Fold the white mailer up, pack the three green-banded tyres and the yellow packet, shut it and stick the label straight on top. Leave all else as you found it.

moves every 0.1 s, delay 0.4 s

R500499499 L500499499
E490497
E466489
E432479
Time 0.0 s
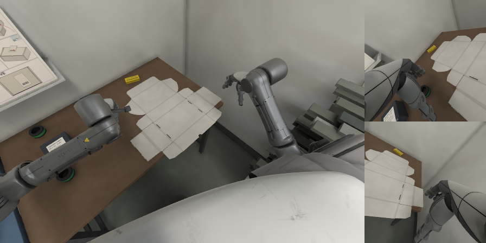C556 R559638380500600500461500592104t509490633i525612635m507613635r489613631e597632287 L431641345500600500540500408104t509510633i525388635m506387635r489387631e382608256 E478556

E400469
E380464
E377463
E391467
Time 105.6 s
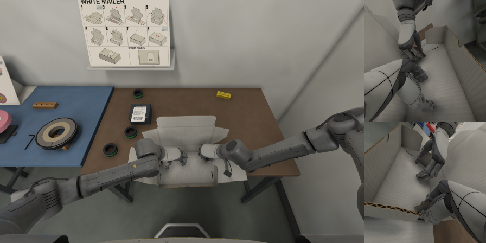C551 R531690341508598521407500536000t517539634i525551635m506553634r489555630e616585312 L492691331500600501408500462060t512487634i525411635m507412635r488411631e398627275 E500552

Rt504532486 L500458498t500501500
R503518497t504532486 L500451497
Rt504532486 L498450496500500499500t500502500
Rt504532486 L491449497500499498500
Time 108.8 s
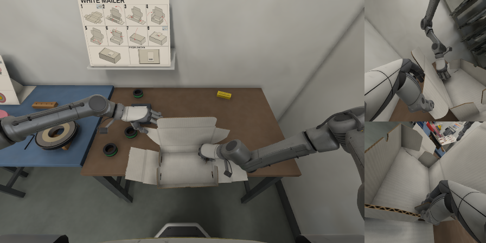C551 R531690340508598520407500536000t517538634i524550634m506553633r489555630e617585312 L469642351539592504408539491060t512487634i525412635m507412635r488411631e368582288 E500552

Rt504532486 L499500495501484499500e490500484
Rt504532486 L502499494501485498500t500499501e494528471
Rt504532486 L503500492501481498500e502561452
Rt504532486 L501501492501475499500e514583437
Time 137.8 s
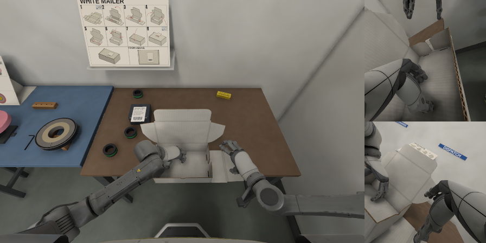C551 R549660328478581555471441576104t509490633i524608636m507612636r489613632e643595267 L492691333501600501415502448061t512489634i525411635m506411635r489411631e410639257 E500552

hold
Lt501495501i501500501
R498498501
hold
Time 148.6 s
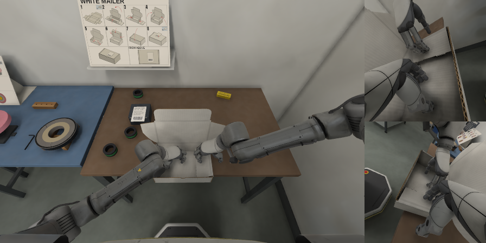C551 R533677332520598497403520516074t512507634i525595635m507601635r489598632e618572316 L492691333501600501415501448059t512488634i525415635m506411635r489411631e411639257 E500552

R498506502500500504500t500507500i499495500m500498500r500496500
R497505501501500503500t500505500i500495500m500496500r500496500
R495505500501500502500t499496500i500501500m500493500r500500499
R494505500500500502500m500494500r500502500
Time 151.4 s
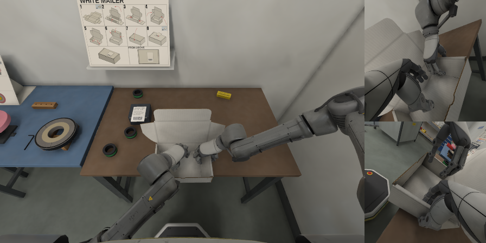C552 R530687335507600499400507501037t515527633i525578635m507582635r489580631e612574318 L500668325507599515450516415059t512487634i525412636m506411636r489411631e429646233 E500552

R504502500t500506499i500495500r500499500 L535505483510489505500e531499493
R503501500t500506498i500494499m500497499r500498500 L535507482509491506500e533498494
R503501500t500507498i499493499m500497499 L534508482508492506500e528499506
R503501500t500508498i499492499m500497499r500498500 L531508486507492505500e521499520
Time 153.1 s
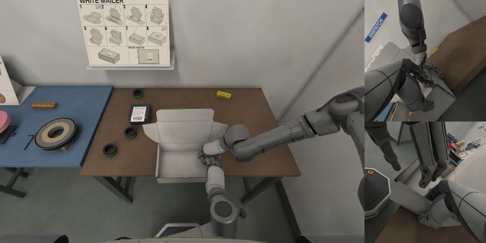C552 R534689336507600500400507501025t516533633i525573635m507575635r489575631e612574318 L531672314482589542487540409059t512487634i525412636m506411636r489411631e455646238 E500552

Rt502525491i499484495m500494498
Rt502526490r500497499
Rt502527490i498483495m500494498r500496499
Rt502527489m500494498
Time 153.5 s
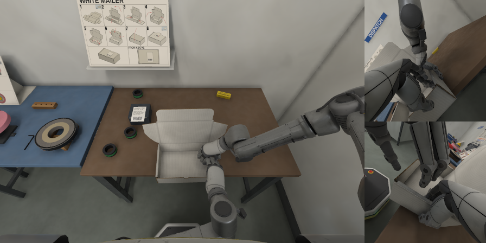C552 R534689336507600500400507501024t516533633i524572635m506574635r489574631e612574318 L531672314482589542487540409059t512487634i525412636m506411636r489411631e455646238 E500552

Rt502527490i498483495m500494498
Rt502526490m500494499
Rt501525491r500497500
Rt501524491i498483495m500494499
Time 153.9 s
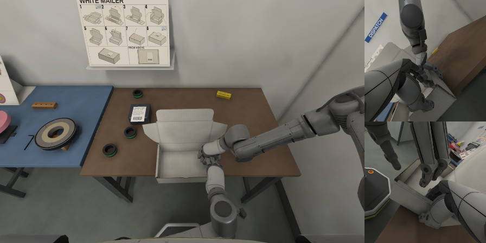C552 R534689336507600500400507501022t516534633i525571635m506573634r489573631e612574318 L531672314482589542487540409059t512487634i525412636m506411636r489411631e455646238 E500552

Rt500522491i498483494m500494498r500497499
Rt500522491i498483494m500494498r500496499
Rt499517493i498484494m500495498
Rt499518492
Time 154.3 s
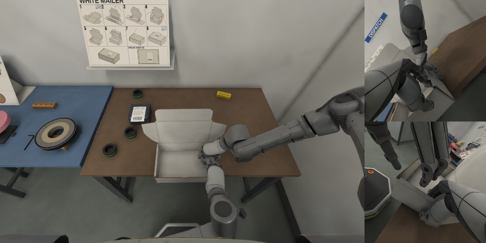C552 R534689336507600500400507501014t517539632i524568634m506570634r489570631e612574318 L531672314482589542487540409059t512487634i525412636m506411636r489411631e455646238 E500552

Rt498517493i499485495
Rt498513495i500488496m499496499r500499500 L498502501e499500506
Rt497510496i499489496m499497499 L498505503e497500511
Rt496509497m500498500 L498508502e496499513
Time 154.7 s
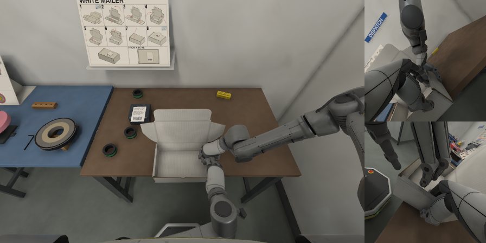C552 R534689336507600499400507501005t518545631i524565634m507566634r489567630e612574318 L531672314482589542487540409059t512487634i525412636m506411636r489411631e455646238 E500552

Rt496508498i499491497m500499500 L498509500e496499511
Rt496507497 L498509500e498500508
Rt496507497m500498499 L498509499e499500504
Rt495507497 L498509500
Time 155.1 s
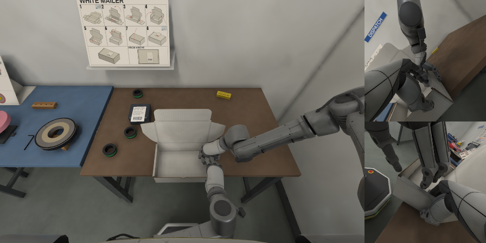C552 R534689336507600500400507501005t518544632i525564634m506566634r489567630e612574318 L530673315482589542487540409059t512487634i525412636m506411636r489411631e454646240 E500552

Rt495507498 Li501503500
Rt495507498i499492498m500499500
Rt495507498 L497507502497499501500i502505501
Rt495506498i499494498 Li502506501
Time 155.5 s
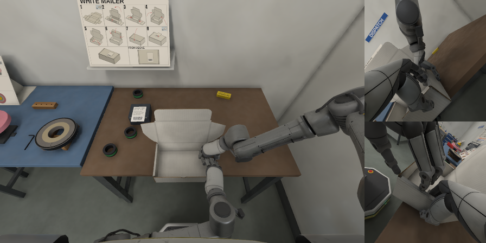C551 R534689337507600500400507501006t517543632i525564635m506566634r489566630e612574318 L531675315482588544487542410060t512487634i524408635m506411636r489411631e453646243 E500552

Rt498502499i499497499
R499501500t500499500i500500499m500500499 Li502507500
Ri500501500m500501500r500501500
R499500500r500502500 Li502508500
R498499500t500499500i500501500m500502500
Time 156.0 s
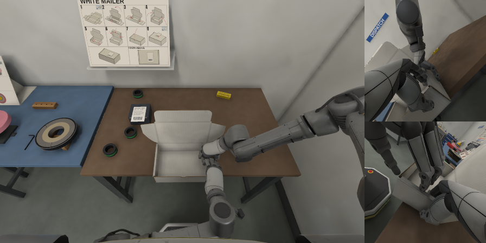C551 R534689337507600500400507501006t517542633i525564635m506566634r489566630e612574319 L531675315483588545487543411061t512487634i524408635m506411636r489411631e453646244 E500552

Rt500498500i500502500m500503500r500503500 Li501508501
R498494500t499492500i500507500m500507500r500506500 Li501509501
R498486500t498489501m500506501r500506501
R499472500i500505500m500503501r500503501 Li501510500
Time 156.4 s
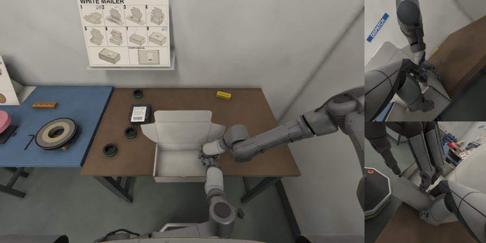C551 R534690337507600500400507501009t517541633i525565635m506567634r489568630e612574319 L531675315483588545487543411060t512487634i525409635m506411636r489411631e453646244 E500552

R500460500500500501500
R504457499500500504500 Li501510500
R510463496500498508500 Li501511500
R513480496500497510500t500499500r500501500
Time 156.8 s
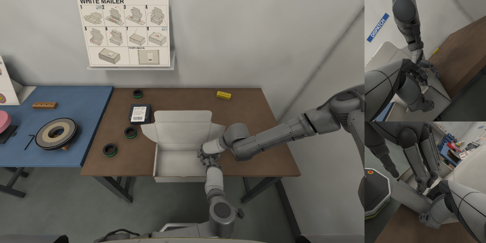C551 R534686337507600500400507501025t515531633i525572635m506573635r489574631e613572319 L531675315483588545487543411060t512487634i525409636m506411636r489411631e453646244 E500552

R513498497499498510500
R509510497499499507500
R503512499i500501500 Li501512500
R500511499 Li501512499
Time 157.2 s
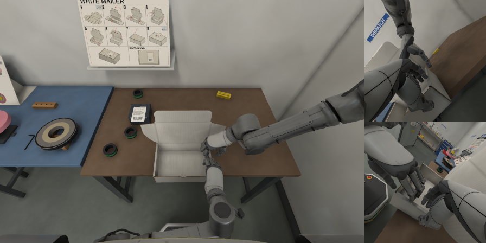C551 R536669336499600501400499499028t515529634i525573635m506573635r489574631e619559318 L531675315483588545487543411060t512487634i525409636m506411636r489411631e453646244 E500552

R500513499i500502501m500502501 L498508500i501512499
R501513499 Li501513499
Ri500504502
Ri500505503m500505503 Li501514499
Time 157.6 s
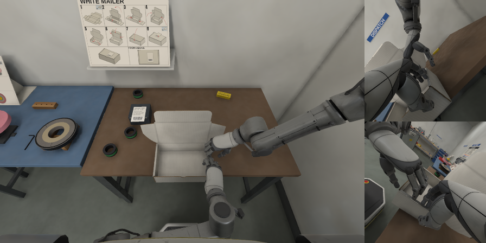C551 R539672336490599500401490498028t515528634i525572634m506572634r489575631e618556318 L531675316483588545488543411060t512487634i525410636m506411636r489411631e453646244 E500552

Ri500506503 Li501515499
Rt500498500i500509503m501508503r500502500
R502507500t499494500i500514502m501513503r500505500 L499501501e500500506
R502499500t499491500i500519502m501517502r500508500 L498493500i501516499e497500514
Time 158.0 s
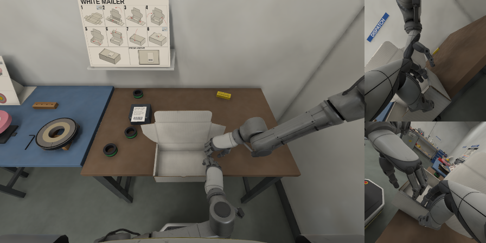C551 R538672336489599500401488498026t515528634i525570634m506571633r489575631e618556319 L531676316483588545488543411060t512487634i525409635m506411636r489411631e453646245 E500552

R497488500500501497500t498490500i500523501m501520502r500510500 L488481495496502501500i500515499e487500509
R491478500500503497500t498491500i500511499m500516500r500510500 L473472489496504501500e474501499
R482479498500507497500t499494500i500500499m499503499 L459476496492511500500i499494501e454499503
R475489498500511497500m499496499 L451487512486519499500i499488501e437495516
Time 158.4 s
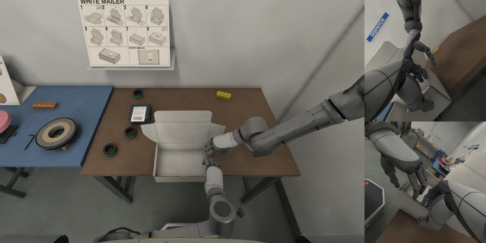C551 R539672336489599499401489498032t514526634i524573635m506574635r489577631e618555319 L530675316482588544488543410060t512487634i525410635m506411636r489411631e453646245 E500552

R473495501500513497500i500496500 L449494525482524499500i500489501e431488522
R473498505501514498500 L451497530482525499500i500494500e431480531
R472505502503516498500 L452500530483526498500e428469541
R472514497507520498500 L453503528484525499500e427459546
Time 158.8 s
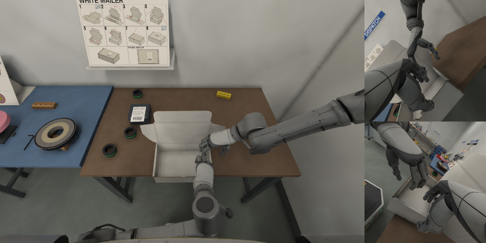C552 R534665335493600499400493505062t513514634i524591635m506593636r489589631e622556314 L518666314487592537477533409055t512487634i525420635m506411636r489411631e440646246 E500552

R476525491512524499500 L459515521493521501500e444465527
R482534487516526500500 L470531513505515503500e466482500
R487539489517525501500 L481541509512508504500e488499483
R490539495516521501500 L490542509514504504500e503509479
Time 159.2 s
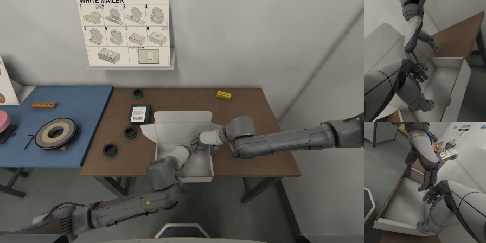C552 R524666336497600502404497526059t512513634i524589635m506589635r489590631e626577305 L499666324498599514444511418059t512487634i525412636m506411636r489411631e411638258 E500552

R493533505511513500500 L495535513510502503500
R496525515 L498526518
R498514524 L500514524
R499506527501500500500 L500505528
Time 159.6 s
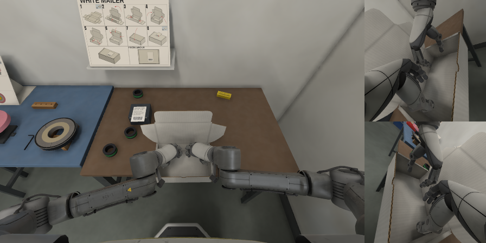C552 R517680334501598521419488558059t512513634i524588635m506589635r489590631e620614282 L487679332496598521429512431059t512487634i525412635m506411636r489411631e395630262 E500552

R499500529e492494521 L500500530
R500499531e492492524 L500499531
R500498534r499500500e491492524 L500499533
R500499536e489492524 L500499536
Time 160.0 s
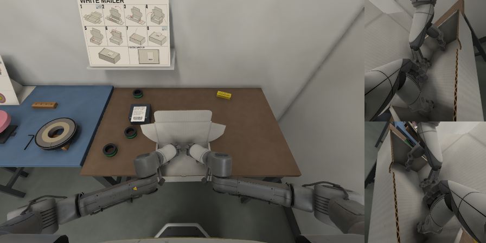C552 R516688342503596527424485563059t512513634i524588635m506589635r489589631e611625274 L486688340495596527427515433059t512487634i525412635m506411636r489411631e398632261 E500552

R500499537e488491525 L500499537
R500499537500501500500e487491524 L500499536501501500500
R500499534e487492522 L500499534
R500498531e487492520 L500499532
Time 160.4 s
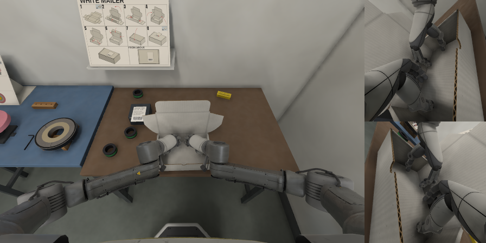C552 R516688356504596528424485563059t512513634i524588635m506589635r489589631e608622283 L486688355495596527427515433059t512487634i525412635m506411636r489411631e401629271 E500552

R501498526e489493517 L500499527
R500498522e489494515 L500498522
R500499515e491496511 L500498515
R500499509e494497507 L500498509
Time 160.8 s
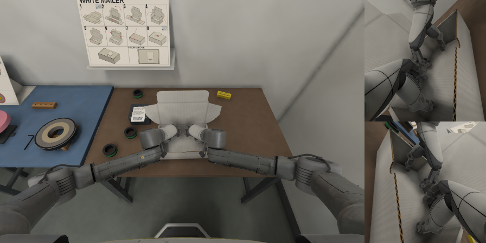C552 R515689369504596527424485563059t512513634i524588635m506589635r488589631e602619292 L486688368495596528427515433059t512487634i525412635m506411636r489411631e405625282 E500552

R500495498e501498501 L499495498
R500490487e507499496 L499490487
R500487480e511499493 L500488480
R500487479e510499494 L501488479
